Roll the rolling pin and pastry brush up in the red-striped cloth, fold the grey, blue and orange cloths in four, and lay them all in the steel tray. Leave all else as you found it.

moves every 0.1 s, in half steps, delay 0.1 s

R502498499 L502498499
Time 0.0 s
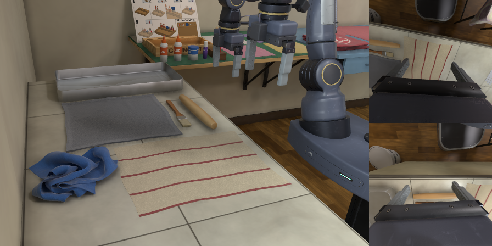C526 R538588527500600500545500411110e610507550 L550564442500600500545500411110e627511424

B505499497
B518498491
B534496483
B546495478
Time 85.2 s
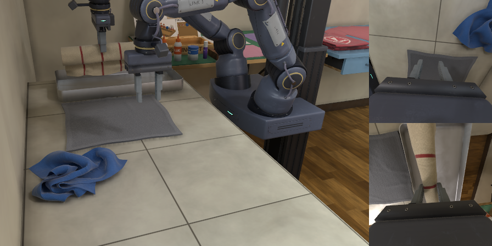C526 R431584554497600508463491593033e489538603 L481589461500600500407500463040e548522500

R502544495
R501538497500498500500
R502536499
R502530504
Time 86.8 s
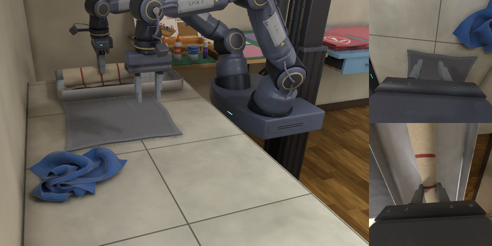C526 R426604567497600508463491592033e486539615 L481589461500600500407500463040e548522500

R492516526498500501500
R491518524
R493516523497500499500
R495512522497500499500
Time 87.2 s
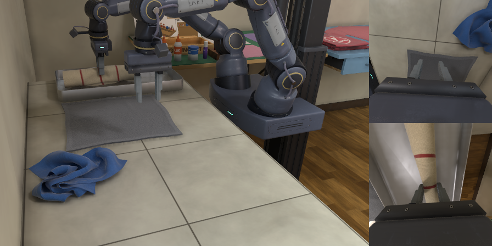C526 R424608572497600507463493592033e485539619 L481589461500600500407500463040e548522500

R493510523497500499500
R492510521497500499500
R494510520497500499500
R494508520497500499500
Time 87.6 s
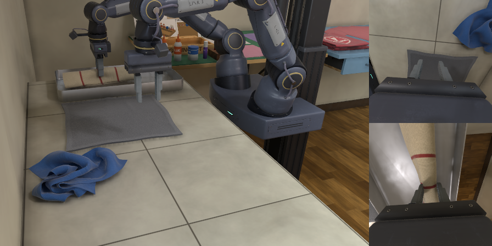C526 R422611577498600505463495593033e484540622 L481589461500600500407500463040e548522500

R495504518497500499500
R499502512
R502498504498500501500
hold
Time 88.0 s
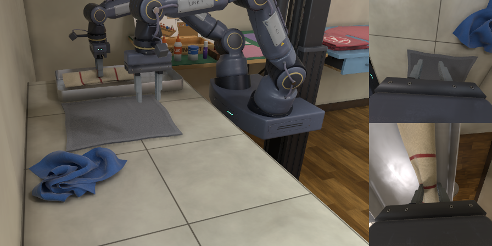C526 R421612579499600503463496593033e484540624 L481589461500600500407500463040e548522500

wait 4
R500498500
hold
hold
hold
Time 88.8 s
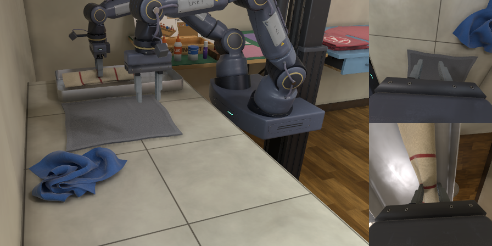C526 R421612579498600503463496593033e483541624 L481589461500600500407500463040e548522500

hold
R501502506497500499500
R500504509
R500506509496500497500
R501506506496500497505
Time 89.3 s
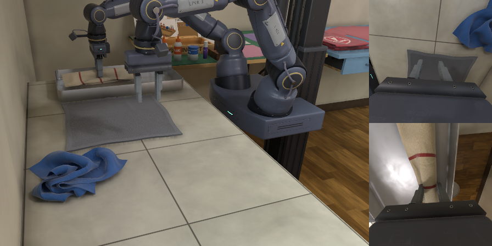C526 R421613580500600501463499593033e483541626 L481589461500600500407500463040e548522500

R503498501500500500500
R504494498
hold
hold
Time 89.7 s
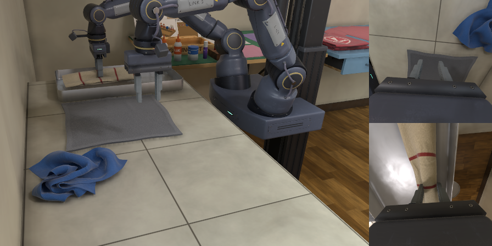C526 R421613580500600501463499593033e483541626 L481589461500600500407500463040e548522500

hold
hold
R501498502497500499500
R498498505
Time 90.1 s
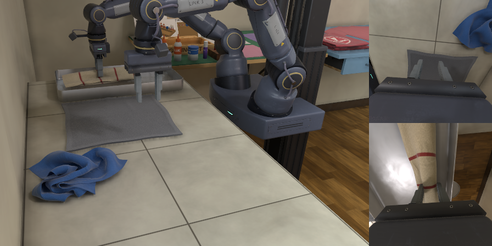C526 R421613580500600501463500593033e483541626 L481589461500600500407500463040e548522500

R497498508
R495498509498500501500
R495500509
R497500508
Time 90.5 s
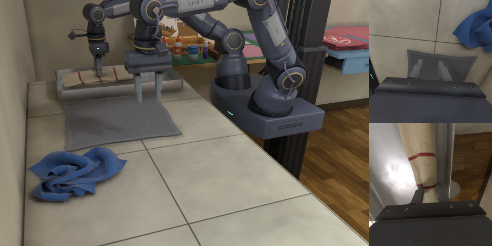C526 R419613582500600499463501593033e483542627 L481589461500600500407500463040e548522500

hold
R501502502
hold
R503504501
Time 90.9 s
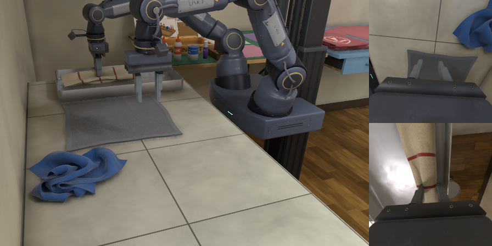C526 R419613582500600499463501593033e483542627 L481589461500600500407500463040e548522500

R503506501
R503498501
hold
hold
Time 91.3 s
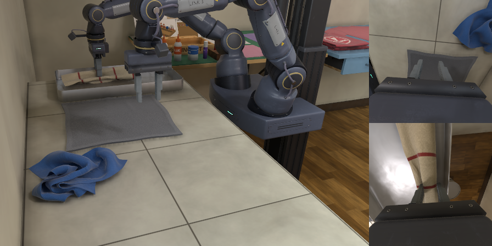C526 R419614582500600499463501593033e483542627 L481589461500600500407500463040e548522500

hold
hold
hold
R501498502500500500512
hold
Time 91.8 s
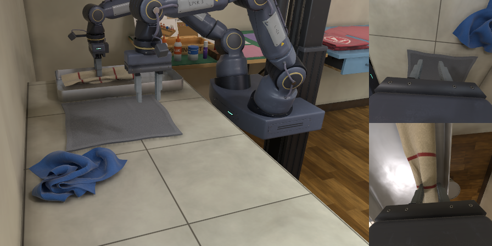C526 R419614582500600499463501593033e483542627 L481589461500600500407500463040e548522500

hold
hold
hold
hold
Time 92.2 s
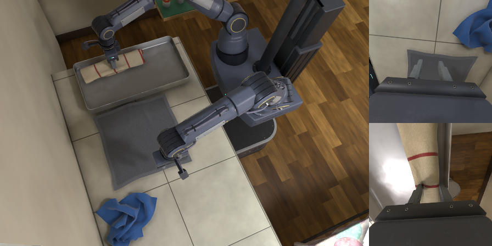C567 R440800446500600499460501592045e502728493 L505775326500600500408500460040e571708367

hold
hold
hold
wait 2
R502488499
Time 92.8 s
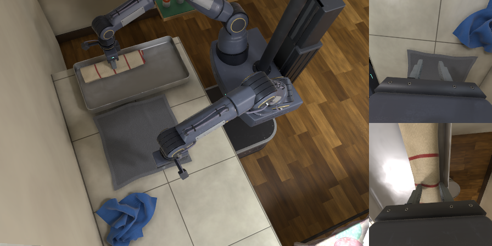C567 R440800446500600499460501592045e502728493 L505775326500600500408500460040e571708367

R504474498
R504462498
R504454498
R506456493499508498500
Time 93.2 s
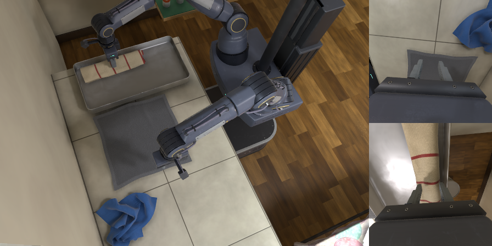C567 R440794446500600499460501592045e503726492 L505775326500600500408500460040e571708367

R508460488500518500500
R510466483500522500500
R513466475500522500500
R517472469500522500500
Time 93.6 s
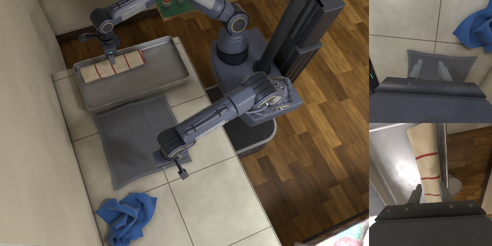C567 R441786442500600499472501596045e505724489 L505775326500600500408500460040e571708367

R517482469502524499496 L503498501500500500494
R515490469502526499500 L501500502
R517496464500528500500 L499500503
R518498462500532500496 L497500503
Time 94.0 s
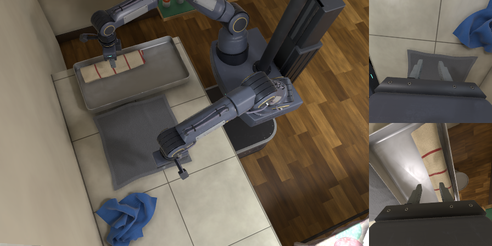C567 R445782434500600500494500600041e506724484 L505776326500600500408500460034e571708368

R522500460500532500496 L495502504
R523500457500530500495 L492504506
R523500453500532500500 L489504505
R522500451500532500500 L489506505
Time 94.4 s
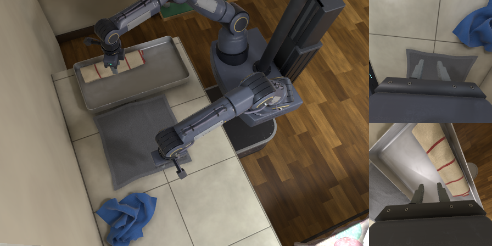C567 R449783426501600500515500599033e507723477 L503776327500600500408500460034e569710368

R524500450500532500500 L488508507
R526500449500532500500 L486508508
R525500448500532500500 L484508509
R525502448500530500500 L483510507
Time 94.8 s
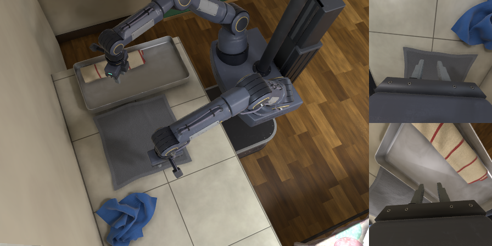C567 R454783414501600500538500592033e509725469 L500778328500600500408500460034e567711368

R524500450500530500500 L483512507
R525502452500532500500 L482514510500502500500
R524502455498532501500 L482512510
R522502456500532500500 L482514510
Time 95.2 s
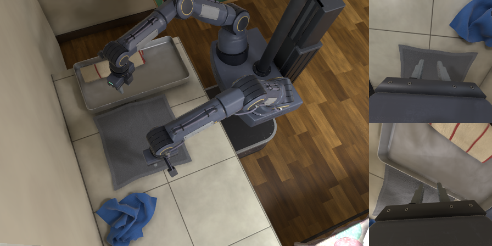C567 R459784403501600500559500581033e511726461 L496781330501600500408501461034e563714368

R520502461500530500500 L484514509
R519504463500530500500 L483516507
R517504469500532500500 L486516508
R515504474500532500500 L488516507
